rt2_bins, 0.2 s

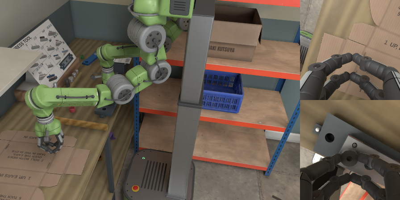R 320 -6 88, 0 0 -100, 50 -87 0, 22, tips 18 -20 146, 18 19 146, -18 6 142, -18 -6 142. L 400 467 150, 0 0 -100, 91 41 0, 0, tips 18 10 146, 18 -3 146, -18 -6 146, -18 7 146. Base. Camera -97 1131 985, 13 -78 -62, -98 -19 3

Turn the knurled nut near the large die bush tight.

0 130 126 128 128 128 171 207 128 125 129 128 132 129 128 131 129 128 125 129 128 128 128 128 128 128 255 128 128 128 128 128 128 128 128 128 128 128 128 128 128 128
